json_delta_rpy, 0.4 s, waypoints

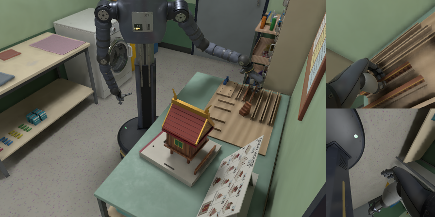R -157 -171 557, -63 68 -39, -27 -65 -71, 96, tips 15 -12 123, 21 106 124, 4 106 125, -13 107 122, -28 104 102. L 243 738 878, 3 6 -100, -50 -86 -7, 6, tips 15 -34 124, 24 -56 125, 7 -55 126, -10 -40 66, -22 -39 60. Base. Camera 1608 55 1821, -78 4 -62, 4 100 1

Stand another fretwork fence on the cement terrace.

{"right": {"position": {"x": 0.1, "y": 0.0, "z": 0.0}}, "left": {"position": {"x": 0.1, "y": 0.3, "z": -0.2}, "grip": 0.00, "thumb": {"thumb_x": 0.0, "thumb_y": -5.0, "thumb_z": -1.2}, "index": {"index_x": -0.7, "index_y": 3.1, "index_z": -0.5}, "middle": {"middle_x": 0.0, "middle_y": 3.6, "middle_z": -1.9}, "ring": {"ring_x": 0.0, "ring_y": -0.2, "ring_z": -0.8}, "little": {"little_x": 1.0, "little_y": 0.0, "little_z": -1.0}}}
